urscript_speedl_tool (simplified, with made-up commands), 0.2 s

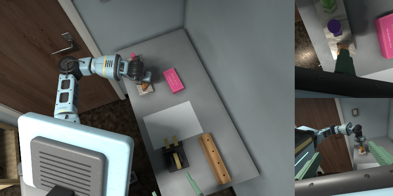R -5 731 -13, -48 7 88, 88 2 48, 110. L -143 1047 526, 3 98 21, 98 1 -18, 0. Base. Camera 1171, -10 92 37, 99 11 0

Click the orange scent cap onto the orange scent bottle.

right: speedl(in_tool([0.002, -0.001, 0.001, 0.00, 0.00, 0.00]), a=5)
right: rq_move(0)
left: speedl(in_tool([-0.002, -0.002, -0.004, 0.00, 0.00, 0.00]), a=5)
left: rq_move(255)
set_base([0.000, 0.000, 0.00])
